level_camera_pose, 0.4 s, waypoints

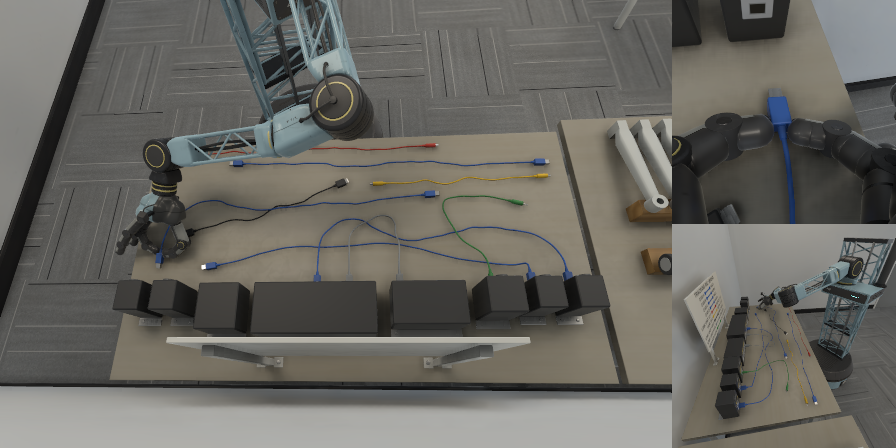R -552 963 321, -26 64 -72, -96 -9 27, 10, tips 0 -20 159, 30 95 177, 0 13 160, -30 98 175. Base. Camera 976, -7 92 38, 100 7 0
R362741330474564428404491527010t500500500i500500500m500500500r500500500 B500500500

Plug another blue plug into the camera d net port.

R362741330474564428404491527017t500495500m500505500r500499501
